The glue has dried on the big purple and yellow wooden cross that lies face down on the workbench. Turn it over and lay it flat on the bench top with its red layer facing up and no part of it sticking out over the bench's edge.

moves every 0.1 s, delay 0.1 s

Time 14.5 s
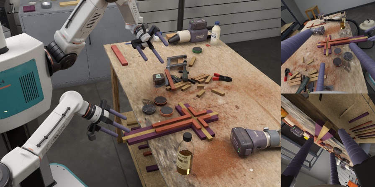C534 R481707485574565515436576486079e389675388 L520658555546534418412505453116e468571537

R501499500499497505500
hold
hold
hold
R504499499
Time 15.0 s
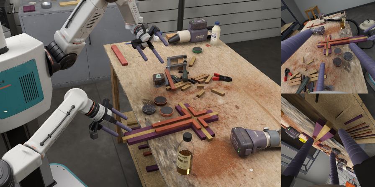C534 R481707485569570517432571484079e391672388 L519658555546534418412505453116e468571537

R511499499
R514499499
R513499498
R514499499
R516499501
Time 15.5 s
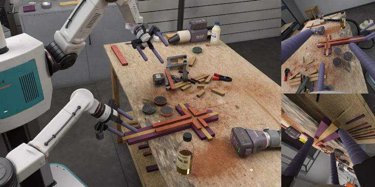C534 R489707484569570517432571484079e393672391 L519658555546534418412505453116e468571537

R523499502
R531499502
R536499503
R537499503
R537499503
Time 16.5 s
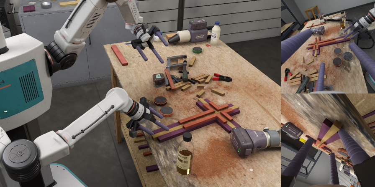C534 R521707487569571517431571483079e405671408 L519658555546534418412505452116e468571537

R507498500
hold
hold
hold
R492492500
R484483500
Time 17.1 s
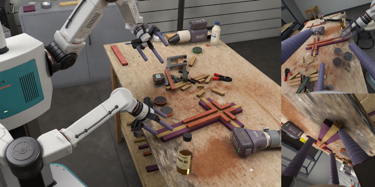C534 R523707487569570517432571484079e407670409 L519658555546534418412505453116e468571537

R478473497
R475466495500500500537
R476463494
R478463494
R482468494
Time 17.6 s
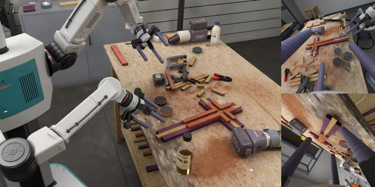C534 R513692485570570517432572484103e404663402 L519658555546534418412505453116e468571537

R486473495
R490480496
R493487497
R496493499
hold
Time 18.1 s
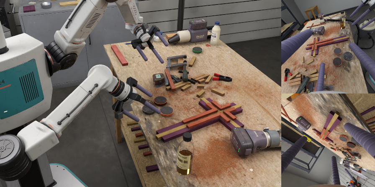C534 R507680483570570517432572484116e402656397 L519658555546534418412505453116e468571537

hold
hold
hold
hold
hold
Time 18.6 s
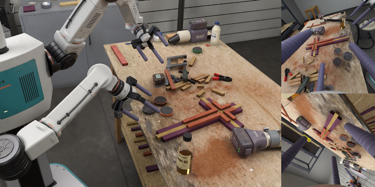C534 R507679483569570517432571484116e402656397 L520658555546534418412505453116e468571537

hold
hold
hold
hold
hold
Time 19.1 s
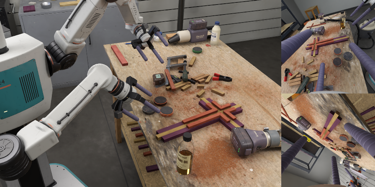C534 R507679483569570517432571484116e402656397 L519658555546534418412505453116e468571537

done
